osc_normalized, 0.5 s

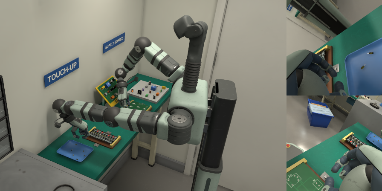R 372 -274 78, -41 1 -91, 5 100 -1, 4, tips 15 27 90, 15 52 91, 5 37 62, -8 34 56. L 541 54 56, -1 1 -100, 98 22 -1, 4, tips 15 -27 90, 15 -52 91, 5 -36 63, -8 -34 55. Base. Camera 89 1257 1049, 11 -86 -49, -98 -18 8

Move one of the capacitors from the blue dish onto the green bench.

[0.000, 0.000, 0.000, 0.000, 0.000, 0.000, 0.90, 0.000, 0.000, 0.000, 0.000, 0.000, 0.000, 0.000, 0.000, 0.000, 0.000, 0.000, 0.000, -0.008, -0.002, -0.035, -0.001, 0.006, -0.001, 0.91, 0.000, 0.000, 0.000, 0.000, 0.000, 0.000, 0.000, 0.000, 0.000, 0.000, 0.000, 0.000, 0.000, 0.000, 0.000]
